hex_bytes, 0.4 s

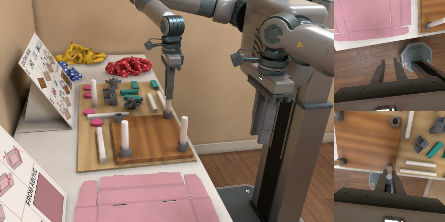R 27 514 1166, -1 100 0, -19 0 98, 20. L 247 419 723, 0 100 0, -20 0 98, 31. Base. Camera 640, 2 45 89, 100 -4 0

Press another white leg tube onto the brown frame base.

7FB7FF85A800800800FFF800800800800800800C25800800800
